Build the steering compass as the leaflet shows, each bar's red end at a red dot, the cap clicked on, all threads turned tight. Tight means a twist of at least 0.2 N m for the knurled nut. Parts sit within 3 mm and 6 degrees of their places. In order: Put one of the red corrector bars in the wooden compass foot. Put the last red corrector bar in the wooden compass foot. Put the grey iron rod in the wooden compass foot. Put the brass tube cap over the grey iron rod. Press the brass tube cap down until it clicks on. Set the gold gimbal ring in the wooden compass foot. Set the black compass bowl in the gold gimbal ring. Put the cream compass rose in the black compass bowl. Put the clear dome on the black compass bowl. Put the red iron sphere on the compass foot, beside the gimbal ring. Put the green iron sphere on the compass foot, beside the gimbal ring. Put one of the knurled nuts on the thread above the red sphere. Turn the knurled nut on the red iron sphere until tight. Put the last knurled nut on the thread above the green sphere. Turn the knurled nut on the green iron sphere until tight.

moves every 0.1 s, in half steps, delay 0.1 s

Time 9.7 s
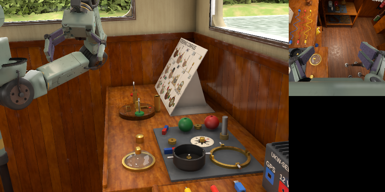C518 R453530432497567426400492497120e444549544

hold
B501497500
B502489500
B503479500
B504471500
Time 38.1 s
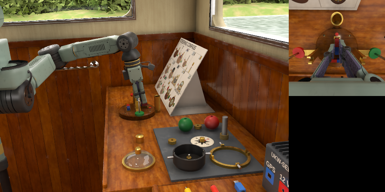C518 R492594528517599502512500401011e397550554

R500508500
R500510500
R500508500
R500506500
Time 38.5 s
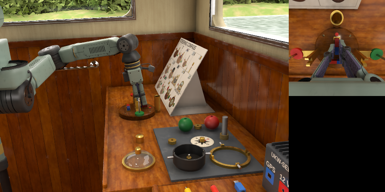C518 R492595528517599502512500401011e397551554

hold
hold
hold
R500500500500500500510
hold
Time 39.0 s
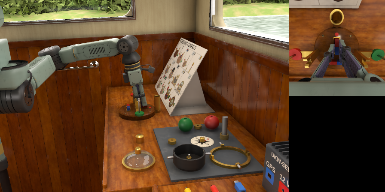C518 R492597528517599502512500401011e397551554

hold
hold
hold
hold
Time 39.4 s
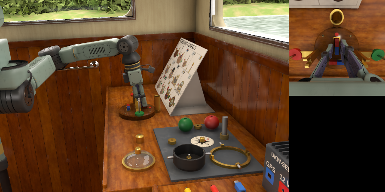C518 R492597528517599502512500401022e397551554

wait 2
R500492500500500500512
R500480500
R502456498
R506432495500500498500
R522420478501498494500
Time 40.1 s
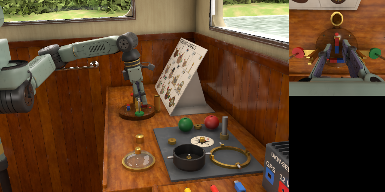C518 R492592528517599502512500401034e397549553

R542424459501498486500
R561448439504498480500
R573470426504496476500e555488487
R579486418504496474500
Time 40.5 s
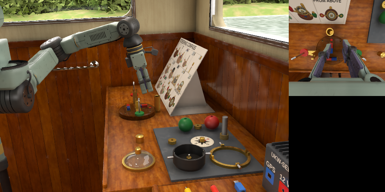C518 R500578521525597504513501401034e403542551

R579490418502496474500
R579490418502496474500
R579490418504496476500
R579490416504498480500
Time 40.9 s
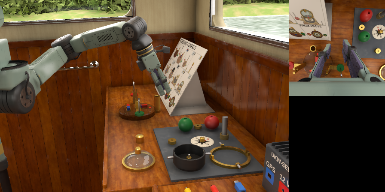C518 R516575505541591508517501401034e417540547

R579490418501498484500
R579492418501496490500
R577492420501496494500
R577492420500496498500
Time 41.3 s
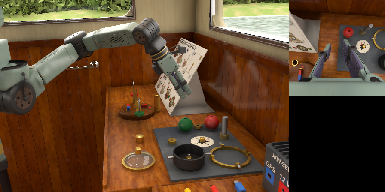C518 R533573488550586510519501402034e434536538

R577492420498496500500
R577492420498496500500
R575492422500496500500
R566496431
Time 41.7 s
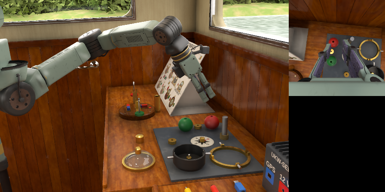C518 R549571472550586511522500402034e451533523

R553502444500498500500
R531508470
R513514491
hold
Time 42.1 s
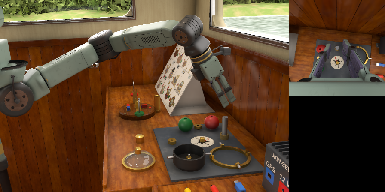C518 R560571460549586512523500403034e462534510

hold
hold
R500510500
R500520500
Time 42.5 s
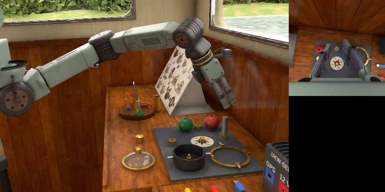C518 R560572460549586512523500403034e462534510

R500538500
R498550500
R498554500500500498500
R500546500
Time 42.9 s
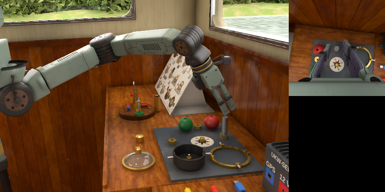C518 R560579460549586512523500403034e462537512

R500530500
R500518500
hold
hold
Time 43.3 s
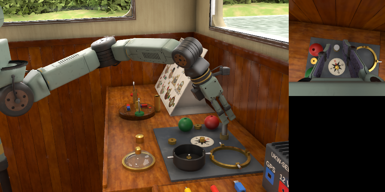C518 R560586460550586512523500403034e462540513

hold
R500500500500500500475
hold
hold
hold
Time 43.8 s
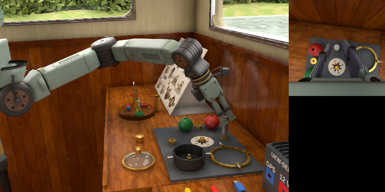C518 R560586460550586512523500403029e462540513

hold
hold
hold
hold
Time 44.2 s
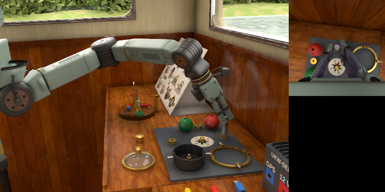C518 R560586460550586512523500403017e462540513

hold
hold
R500490500
R500478500
R500450502
